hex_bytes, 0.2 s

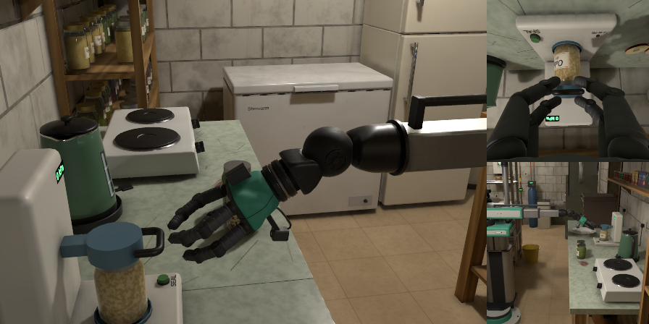R -89 365 596, -85 50 -14, 16 0 -99, 20, tips 19 -19 147, 18 17 146, -18 18 147, -18 -19 147. Camera 1400, 0 38 93, 100 0 0

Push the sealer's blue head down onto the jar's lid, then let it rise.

8757FE7EF8058727F7D82800800800800800800800800800800800800
